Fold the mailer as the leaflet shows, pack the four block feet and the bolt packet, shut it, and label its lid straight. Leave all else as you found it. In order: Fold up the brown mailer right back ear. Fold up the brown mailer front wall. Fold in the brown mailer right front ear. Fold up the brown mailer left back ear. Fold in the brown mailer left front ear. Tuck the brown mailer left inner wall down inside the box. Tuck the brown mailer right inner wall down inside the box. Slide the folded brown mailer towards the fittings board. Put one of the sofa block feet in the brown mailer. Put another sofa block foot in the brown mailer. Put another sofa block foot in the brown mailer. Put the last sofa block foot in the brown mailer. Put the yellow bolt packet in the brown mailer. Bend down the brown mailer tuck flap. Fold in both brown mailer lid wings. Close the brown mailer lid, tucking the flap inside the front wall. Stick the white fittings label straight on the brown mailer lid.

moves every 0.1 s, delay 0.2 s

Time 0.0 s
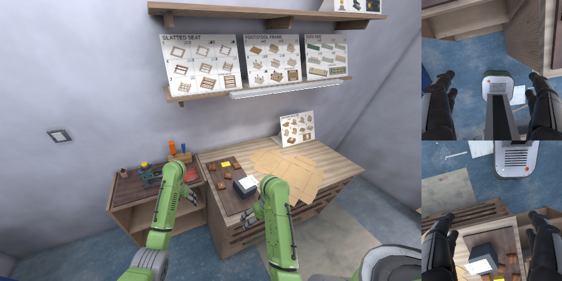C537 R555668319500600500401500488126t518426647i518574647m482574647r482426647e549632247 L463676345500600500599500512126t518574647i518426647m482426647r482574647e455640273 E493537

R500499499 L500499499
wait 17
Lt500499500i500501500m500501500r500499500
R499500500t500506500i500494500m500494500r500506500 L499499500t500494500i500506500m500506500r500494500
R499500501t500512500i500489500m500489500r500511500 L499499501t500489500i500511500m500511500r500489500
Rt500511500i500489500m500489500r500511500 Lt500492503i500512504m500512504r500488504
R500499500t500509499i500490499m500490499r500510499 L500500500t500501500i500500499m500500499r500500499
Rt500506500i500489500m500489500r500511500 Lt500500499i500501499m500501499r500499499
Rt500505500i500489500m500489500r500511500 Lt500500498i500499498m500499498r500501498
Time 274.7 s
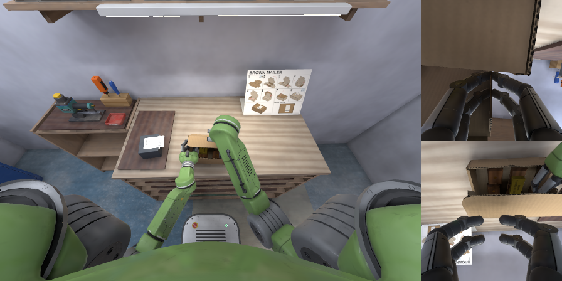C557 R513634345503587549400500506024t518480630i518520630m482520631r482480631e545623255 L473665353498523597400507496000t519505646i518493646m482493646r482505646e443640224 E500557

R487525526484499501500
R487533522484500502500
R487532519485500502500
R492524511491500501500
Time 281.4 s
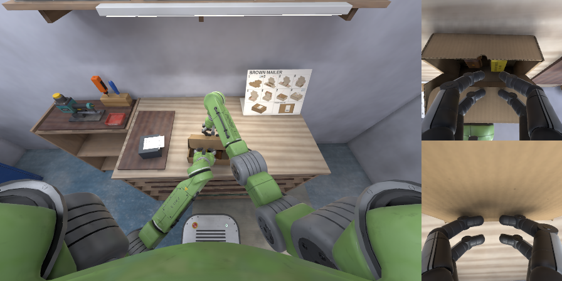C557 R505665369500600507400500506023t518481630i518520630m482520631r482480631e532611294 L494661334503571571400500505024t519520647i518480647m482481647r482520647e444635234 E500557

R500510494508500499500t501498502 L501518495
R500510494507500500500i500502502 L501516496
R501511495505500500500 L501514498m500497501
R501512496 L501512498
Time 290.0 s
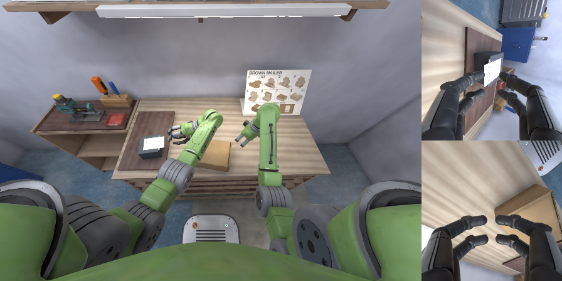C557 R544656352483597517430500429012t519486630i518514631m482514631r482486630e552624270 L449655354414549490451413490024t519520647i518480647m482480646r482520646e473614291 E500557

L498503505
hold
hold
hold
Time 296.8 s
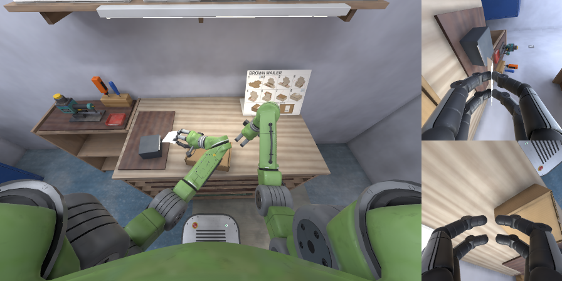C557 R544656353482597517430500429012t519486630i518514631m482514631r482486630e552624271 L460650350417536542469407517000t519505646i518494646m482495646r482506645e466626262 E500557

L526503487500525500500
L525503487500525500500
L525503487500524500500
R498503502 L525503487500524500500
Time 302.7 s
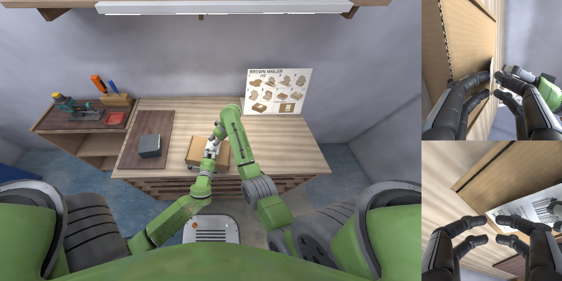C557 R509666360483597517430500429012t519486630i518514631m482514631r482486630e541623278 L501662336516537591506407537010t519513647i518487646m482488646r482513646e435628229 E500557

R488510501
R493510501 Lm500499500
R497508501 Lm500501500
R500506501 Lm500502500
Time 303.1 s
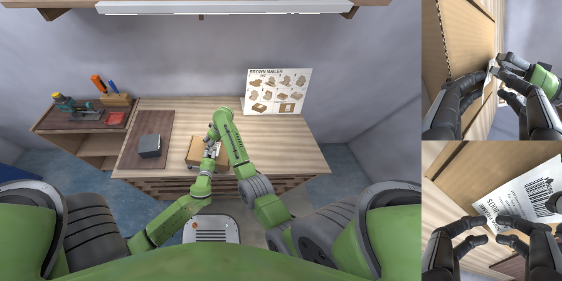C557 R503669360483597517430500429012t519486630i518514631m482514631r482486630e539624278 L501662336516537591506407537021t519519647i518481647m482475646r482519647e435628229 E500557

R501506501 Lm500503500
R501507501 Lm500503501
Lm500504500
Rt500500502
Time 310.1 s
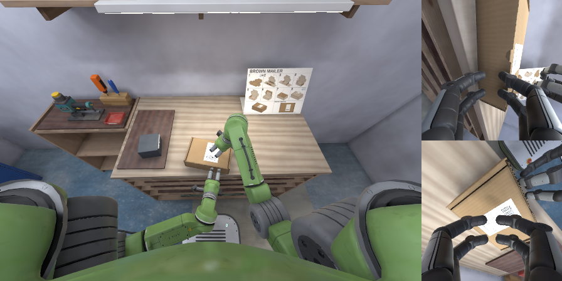C557 R515656339482597518429499430013t518486631i518514631m482514631r482486630e546624260 L507677314517547587508412546021t519518647i518481647m482481646r482519647e426633234 E500557

R542477511500501499500 L503502517500496501500t500501500
R533483509 L502502517500496500500
R516493505 L502502517500496500500
L502501517500496500500t500502500
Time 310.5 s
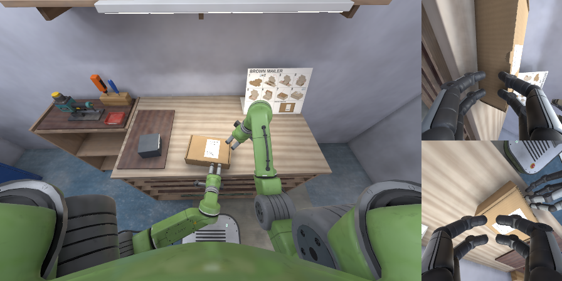C557 R533645344482597518428500430013t518486631i518514631m482514631r482486630e549618263 L507677321512547588506412546021t519518646i518481647m482481646r482519647e431635234 E500557

L502501517499496500500
L502501513499497500500
L501502507
hold
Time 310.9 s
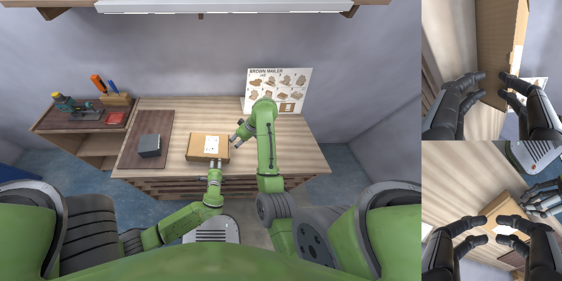C557 R535644344483597518428500431013t518486631i518514631m482514631r482486630e550616264 L508677328507547588503412547022t519519646i518481647m482481646r482519647e437636235 E500557

Lt500501501
hold
Rt500495499i500505500m500506500r500494500 L500501498t500508501i500494500m500493500r500506500
R499502501t500489499i500511500m500511500r500489500 L499501493t500514500i500489500m500489500r500511500
Rt500490500 L493493488t500510500m500490500
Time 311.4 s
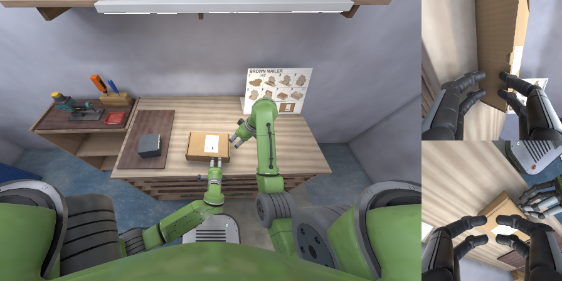C557 R534644344483597518428500431013t518486631i518514631m482514631r482486630e550616264 L508677329506547588503412547022t519519647i518481647m482481646r482519647e438636236 E500557

L481480484500499500500t500504500
L473470483t500499500
L471468484500498500500
L469469491
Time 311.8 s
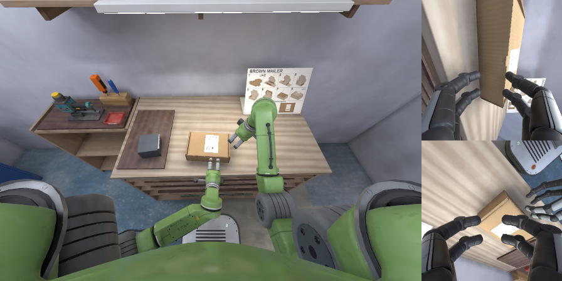C557 R534644344483597518428500431033t518475631i518524631m482524631r482476631e549616264 L504673323506547588503412547044t519531647i518471647m482471647r482529647e432634233 E500557

R501502502 L467471503499498501500
L466472510498497501500
L468475511
L476481508499498500500
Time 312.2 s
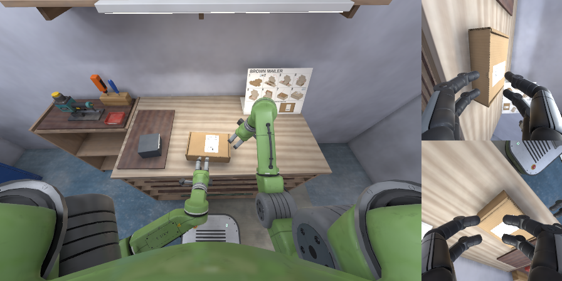C557 R534644344483597518428500431035t518475631i518525631m482525631r482475631e550616264 L490658319504548587502413548044t519530647i518470647m482470647r482530647e422627226 E500557

L486489506
L493496504
hold
hold
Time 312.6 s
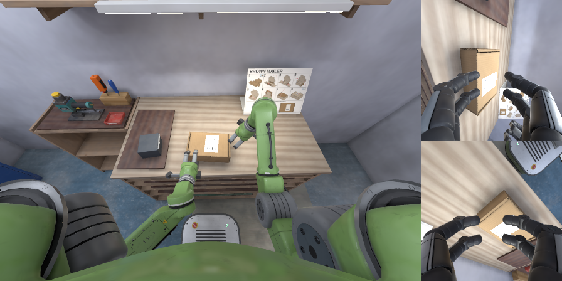C557 R534644344483597518428500431035t518475631i518525631m482525631r482475631e550616264 L479649322502550586501414550044t519530647i518470647m482470647r482530647e422622216 E500557

hold
hold
hold
hold
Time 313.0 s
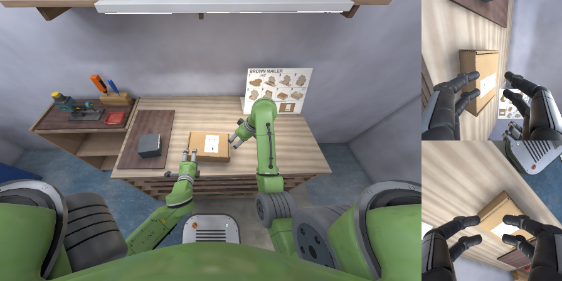C557 R534644344483597518428500431035t518475631i518525631m482525631r482475631e550616264 L478649322502550586501413550044t519530647i518470647m482470647r482530647e423622215 E500557

hold
hold
hold
hold
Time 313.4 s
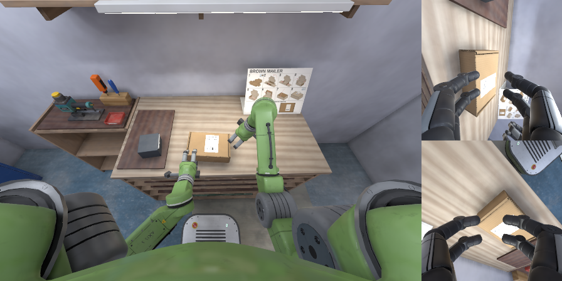C557 R534644344483597518428500431035t518475631i518525631m482525631r482475631e550616264 L478649322502550587501413550044t519530647i518470647m482470647r482530647e423622215 E500557

hold
hold
hold
hold
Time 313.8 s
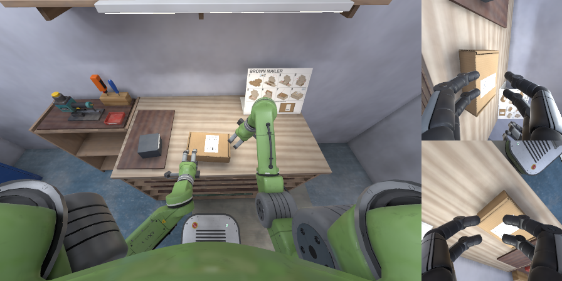C557 R534644344483597518428500431035t518475631i518525631m482525631r482475631e550616264 L478649322502550587501413550044t519530647i518470647m482470647r482530647e423622215 E500557

done
